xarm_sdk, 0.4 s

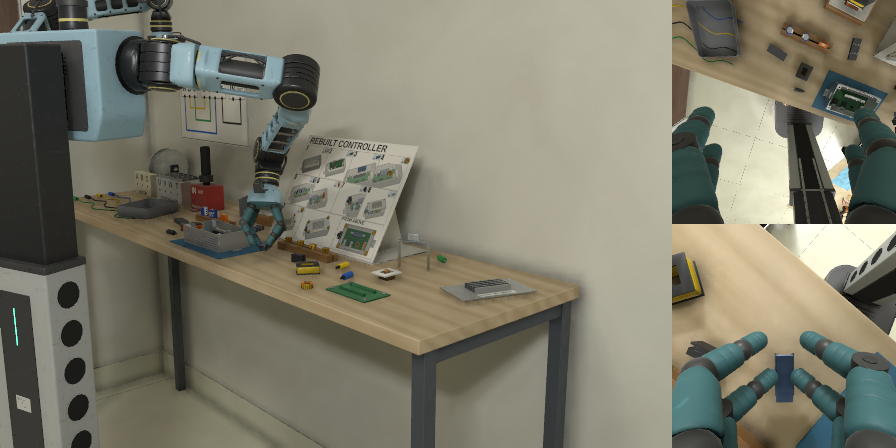R 300 -306 50, -38 -15 -91, -37 93 0, 26, tips 19 -21 131, 19 21 131, -19 14 129, -19 -13 129. L 474 140 416, 0 0 -100, 0 -100 0, 112, tips 19 66 131, 19 -66 131, -19 -66 131, -19 66 131. Base. Camera -1102 -1337 461, 84 50 -21, 51 -86 -1
right.set_servo_cartesian([299.9, -306.3, 49.8, 179.8, -23.8, -158.4])
right.set_gripper_position(197)
right.move_thumb(18.6, -21.2, 130.9)
right.move_index(18.6, 20.9, 131.2)
right.move_middle(-18.6, 13.6, 129.4)
right.move_ring(-18.6, -13.2, 129.4)
left.set_servo_cartesian([473.6, 139.9, 416.2, -179.9, 0.1, 0.1])
left.set_gripper_position(850)
left.move_thumb(18.6, 66.1, 131.0)
left.move_index(18.6, -66.1, 131.0)
left.move_middle(-18.6, -66.1, 131.0)
left.move_ring(-18.6, 66.1, 131.0)
base.move(0.0, 0.0, 0.0)

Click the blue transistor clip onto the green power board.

right.set_servo_cartesian([326.7, -247.1, 110.9, 179.8, -22.2, -141.5])
right.move_thumb(18.6, -20.6, 131.2)
right.move_index(18.6, 20.6, 130.8)
right.move_middle(-18.6, -3.0, 121.5)
right.move_ring(-18.6, 3.5, 121.5)
left.set_servo_cartesian([473.4, 139.8, 416.3, -179.9, 0.0, 0.1])
base.move(0.0, -0.1, 0.0)
